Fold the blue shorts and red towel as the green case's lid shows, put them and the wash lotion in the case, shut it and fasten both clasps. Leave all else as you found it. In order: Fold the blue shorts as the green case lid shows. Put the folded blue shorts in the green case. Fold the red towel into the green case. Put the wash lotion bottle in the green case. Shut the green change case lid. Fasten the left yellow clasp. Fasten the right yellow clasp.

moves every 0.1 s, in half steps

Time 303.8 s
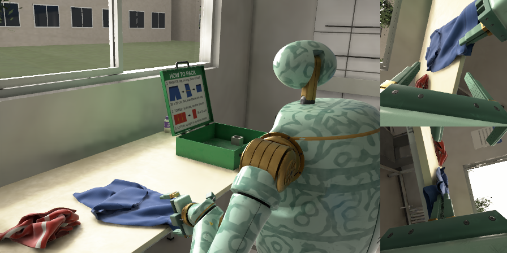C516 R491670541402500520500400500003e616655529 L485653517447541575535590476109e509641405

L506470517504492517500e502514531
L505476511503494510500e502510520
L501488504501496506500e503506510
Le501502504
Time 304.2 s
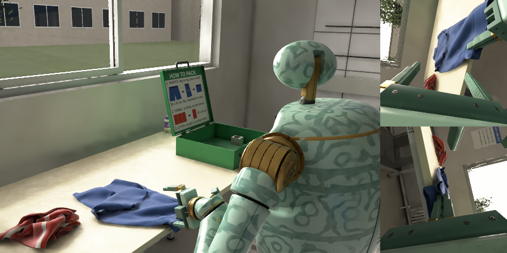C516 R491670541402500520500400500003e617655529 L486648520441534573528594479109e509643410

hold
hold
L504508500504500502500
L508520499507500509496
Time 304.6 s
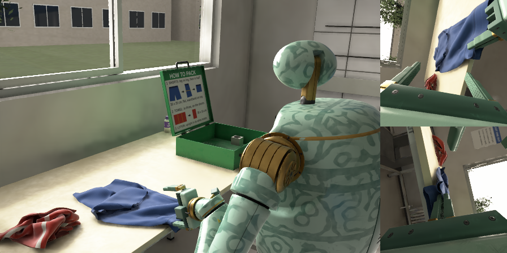C516 R491670541402500519500400500003e617655529 L486648520440533573527594480109e510643410

L514532498510500513500
L520540498514500518497
L522546499514502518500
L522546501514502518500
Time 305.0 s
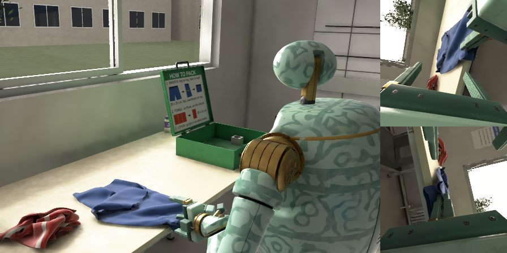C516 R491670541402500519500400500003e617655529 L490657520437519576516598488102e516645407

L522546503514502518500
L522546505512502518500
L521546509508500513500
L521544513507500509497
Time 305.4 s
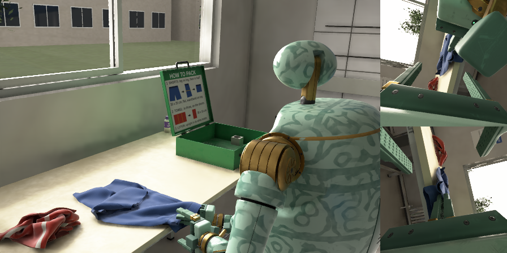C516 R491670541402500520500400500003e617655528 L494667521437505577504600497102e523648408

L517536512505500507497
L513526510505500507500
L505512505
hold
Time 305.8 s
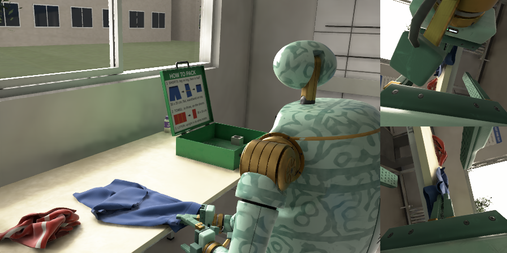C516 R491670541402500520500400500003e617655528 L497673523436499577500600501099e525650412

hold
R500496500500500500513
R500494500
hold
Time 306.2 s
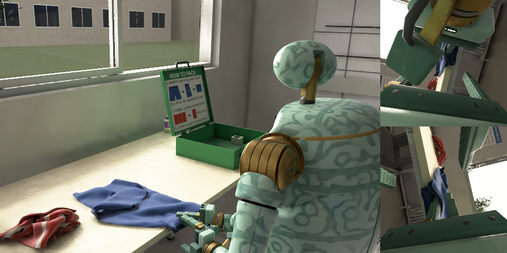C516 R491669541402500520500400500016e617655528 L497673523436500577500600501099e525650412

hold
R500498500
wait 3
R508500497
R519500496500500500503
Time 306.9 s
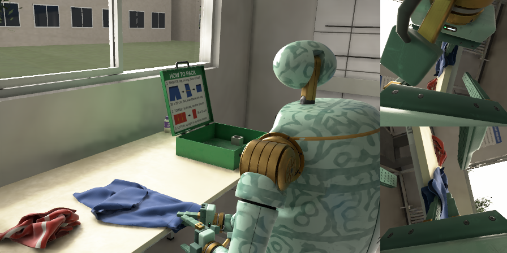C516 R492669541402500520500400500018e617655527 L497673523436500577500600500099e525650412

R529500493
R537498492
R539498491
R541500493500500500512
